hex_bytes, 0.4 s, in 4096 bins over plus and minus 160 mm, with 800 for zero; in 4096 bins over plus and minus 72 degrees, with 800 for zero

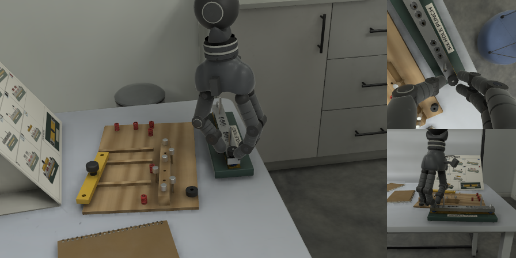R 57 487 822, 9 99 -5, 91 -11 -40, 20, tips 0 -22 176, 15 20 177, -15 20 177. Camera 553, -2 48 88, 100 3 0

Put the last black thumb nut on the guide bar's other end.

7FA80479C800800800D848008008008007F680C800800800
